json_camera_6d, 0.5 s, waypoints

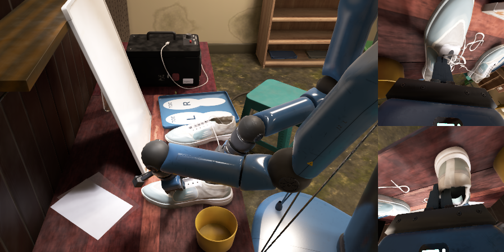R 81 163 1068, -43 70 58, -13 58 -80, 8. L -28 181 1014, 24 48 84, -15 -84 52, 1. Base. Camera 825, 1 -80 -60
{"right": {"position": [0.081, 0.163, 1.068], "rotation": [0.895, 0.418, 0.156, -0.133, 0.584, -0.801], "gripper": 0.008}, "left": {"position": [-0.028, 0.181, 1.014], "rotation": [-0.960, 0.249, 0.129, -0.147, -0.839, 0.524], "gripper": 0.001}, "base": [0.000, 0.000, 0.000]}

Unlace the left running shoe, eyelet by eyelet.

{"right": {"position": [0.082, 0.165, 1.070], "rotation": [0.896, 0.415, 0.158, -0.127, 0.582, -0.803], "gripper": 0.000}, "left": {"position": [-0.036, 0.129, 0.961], "rotation": [-0.972, 0.217, 0.095, -0.125, -0.809, 0.575], "gripper": 0.000}, "base": [0.000, 0.000, 0.000]}
